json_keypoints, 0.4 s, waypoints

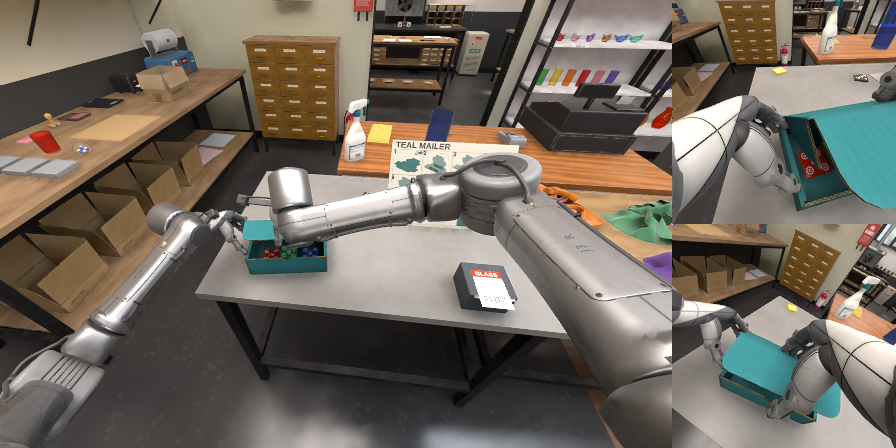R 634 184 185, -2 23 -97, 100 10 0, 88, tips 10 0 133, 25 102 135, 7 104 135, -11 105 131. L 684 305 88, 4 -53 -84, -98 -16 6, 82, tips 10 -1 134, 27 -97 136, 6 -102 135, -11 -103 132. Base. Head 3 42. Camera 136 6 664, 74 4 -68, 5 -100 0
{"right": {"points": [636.4, 156.7, 302.1, 580.1, 179.2, 185.5, 687.1, 189.5, 185.3], "thumb": [10.3, -0.5, 133.4], "index": [24.5, 102.1, 135.2], "middle": [6.6, 104.4, 135.0], "ring": [-11.2, 104.6, 131.2]}, "left": {"points": [680.0, 369.1, 189.2, 633.9, 296.7, 91.0, 734.5, 313.2, 84.8], "thumb": [10.5, -1.3, 134.3], "index": [26.8, -97.1, 135.6], "middle": [6.2, -102.3, 135.3], "ring": [-11.3, -102.6, 131.7]}, "base": [0.0, 0.0, 0.000], "head": [0.051, 0.740]}

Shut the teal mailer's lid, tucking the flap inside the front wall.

{"right": {"points": [654.2, 160.0, 272.5, 581.3, 179.9, 165.2, 686.1, 190.0, 148.8], "thumb": [10.3, -1.1, 133.2], "index": [24.5, 103.1, 135.2], "middle": [6.7, 100.5, 135.8], "ring": [-11.3, 102.6, 131.2]}, "left": {"points": [679.7, 366.5, 178.9, 631.2, 293.7, 81.0, 735.9, 311.6, 73.7], "thumb": [10.5, 0.5, 134.2], "index": [25.0, -101.2, 135.9], "middle": [6.2, -102.5, 135.3], "ring": [-11.3, -102.8, 131.7]}, "base": [-0.1, 0.0, 0.000]}
